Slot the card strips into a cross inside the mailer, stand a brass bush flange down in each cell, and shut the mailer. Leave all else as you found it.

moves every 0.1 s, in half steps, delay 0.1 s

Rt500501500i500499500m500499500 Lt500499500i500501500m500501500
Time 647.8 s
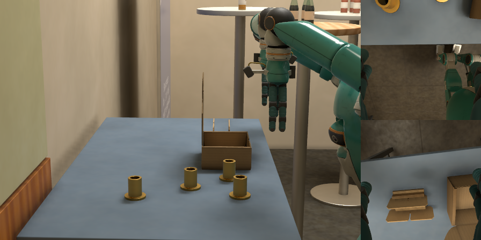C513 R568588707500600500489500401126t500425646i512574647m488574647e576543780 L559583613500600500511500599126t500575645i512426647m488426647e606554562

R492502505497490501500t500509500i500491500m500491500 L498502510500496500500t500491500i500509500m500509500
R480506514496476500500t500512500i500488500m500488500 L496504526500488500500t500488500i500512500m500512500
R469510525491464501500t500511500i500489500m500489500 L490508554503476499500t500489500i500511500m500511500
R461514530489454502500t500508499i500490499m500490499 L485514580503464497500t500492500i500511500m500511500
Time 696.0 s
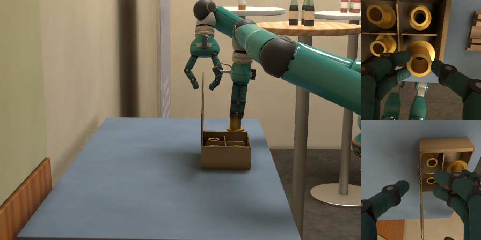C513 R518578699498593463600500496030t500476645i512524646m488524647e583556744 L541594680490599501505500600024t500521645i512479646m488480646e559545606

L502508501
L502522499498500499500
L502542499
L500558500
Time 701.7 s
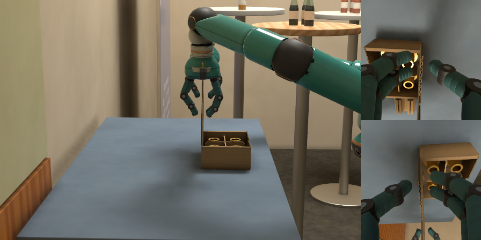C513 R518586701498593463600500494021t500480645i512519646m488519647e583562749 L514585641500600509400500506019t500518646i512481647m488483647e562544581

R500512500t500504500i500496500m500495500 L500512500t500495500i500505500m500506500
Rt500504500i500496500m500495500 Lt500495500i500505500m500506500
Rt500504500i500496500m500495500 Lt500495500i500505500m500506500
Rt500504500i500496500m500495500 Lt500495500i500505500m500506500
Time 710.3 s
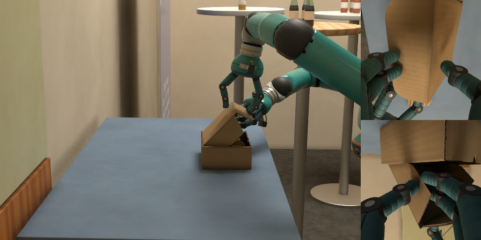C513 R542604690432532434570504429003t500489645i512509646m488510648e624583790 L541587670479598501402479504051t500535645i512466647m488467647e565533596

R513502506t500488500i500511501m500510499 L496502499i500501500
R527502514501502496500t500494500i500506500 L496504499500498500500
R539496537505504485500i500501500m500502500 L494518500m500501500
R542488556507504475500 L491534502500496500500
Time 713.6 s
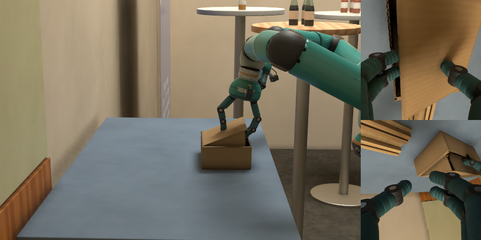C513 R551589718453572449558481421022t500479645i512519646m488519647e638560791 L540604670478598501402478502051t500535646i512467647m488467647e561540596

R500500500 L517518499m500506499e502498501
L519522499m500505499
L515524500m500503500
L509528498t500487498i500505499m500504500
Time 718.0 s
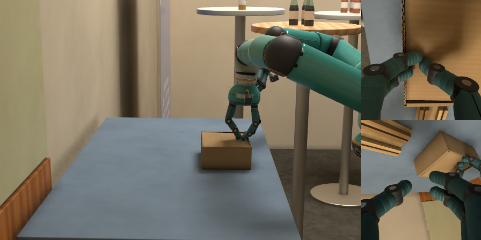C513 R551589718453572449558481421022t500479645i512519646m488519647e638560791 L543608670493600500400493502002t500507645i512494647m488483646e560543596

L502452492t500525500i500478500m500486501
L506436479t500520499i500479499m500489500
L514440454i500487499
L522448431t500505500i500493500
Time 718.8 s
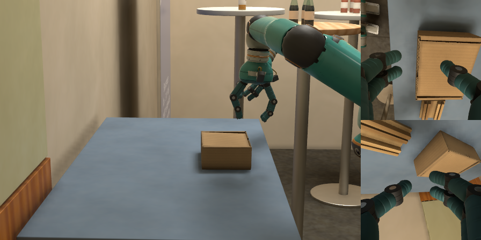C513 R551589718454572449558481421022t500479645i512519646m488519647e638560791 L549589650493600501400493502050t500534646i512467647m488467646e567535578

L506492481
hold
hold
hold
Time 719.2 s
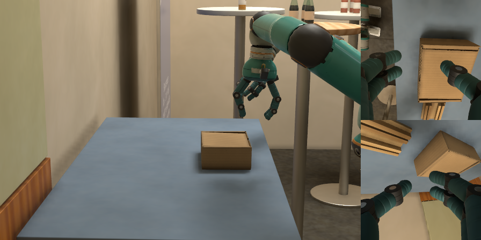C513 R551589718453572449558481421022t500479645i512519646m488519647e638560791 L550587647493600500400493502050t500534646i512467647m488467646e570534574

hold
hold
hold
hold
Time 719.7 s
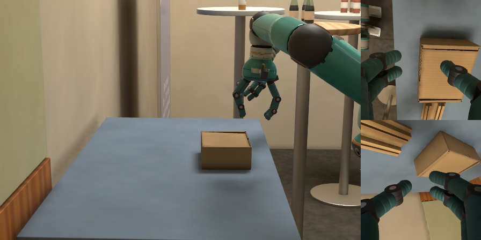C513 R551589718453572449558481421022t500479645i512519646m488519647e638560791 L550587647493600500400493502050t500534646i512467647m488467646e570534574

done
